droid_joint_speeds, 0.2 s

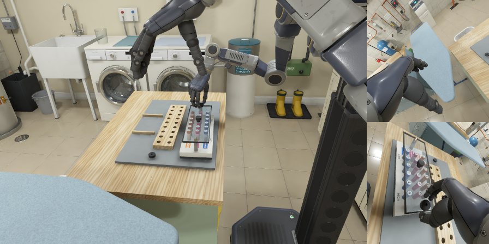R joints 76 23 -69 98 54 -86 -59, 419 -225 112, 0 -1 -100, 50 86 -1, 37, tips 15 21 124, 23 72 125, 6 73 125, -10 40 66, -22 39 60. L joints 81 90 -48 106 87 -96 23, 419 361 472, 0 0 -100, -100 0 0, 96, tips 15 12 123, 21 -106 124, 4 -106 125, -13 -107 122, -28 -104 102. Torso joints 684. Base. Camera 321 816 627, 15 -85 -50, -99 -15 -5

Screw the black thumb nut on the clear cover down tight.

[-0.83, 0.89, 0.10, -0.84, 1.06, -0.51, -1.41, 0.61, 0.000, 0.000, 0.000, 0.000, 0.000, 0.000, 0.000, 0.000, 0.000, 0.000, 0.000, 0.000, 0.000, 0.000, 0.000, 0.00, 0.00, 0.00, 0.01, 0.00, 0.00, 0.00, 0.00, 0.000, 0.000, 0.000, 0.000, 0.000, 0.000, 0.000, 0.000, 0.000, 0.000, 0.000, 0.000, 0.000, 0.000, 0.000, 0.000, 0.000, 0.000, 0.00]
